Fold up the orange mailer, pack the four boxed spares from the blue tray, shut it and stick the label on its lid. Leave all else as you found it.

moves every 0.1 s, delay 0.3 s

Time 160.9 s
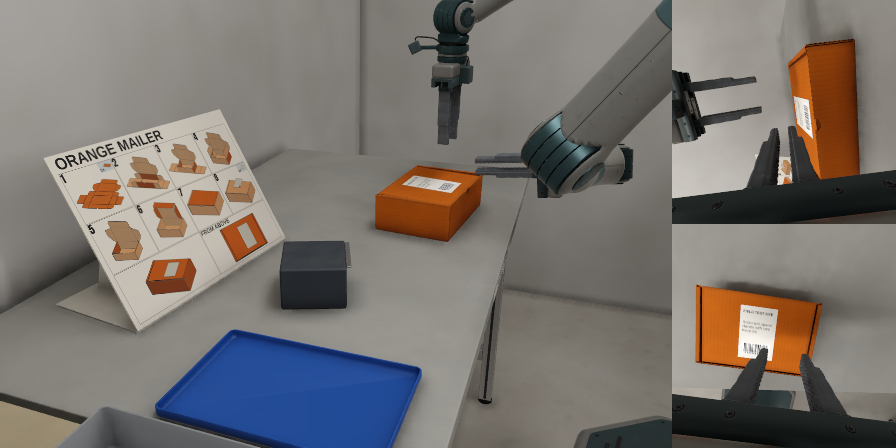C522 R560584593500600500546500589050e630486630 L573592569412514546512599494014e584559473

hold
hold
hold
hold
hold
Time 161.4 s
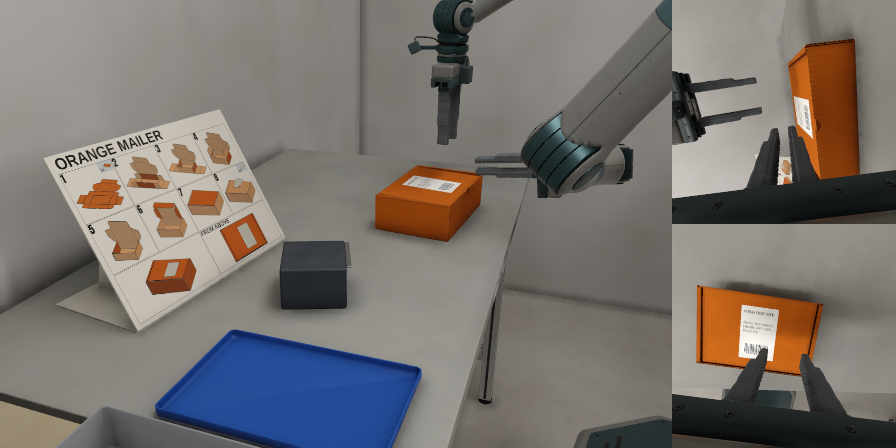C522 R560584592500600500546500589050e630486630 L573592569412514546512599494014e584559473

hold
hold
hold
hold
hold
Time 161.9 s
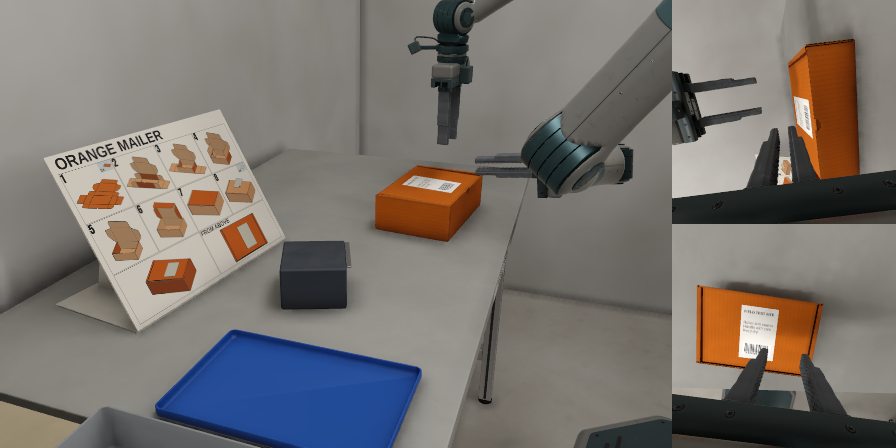C522 R560584592500600500546500589050e630486630 L573592569412514546512599494014e584559473

done
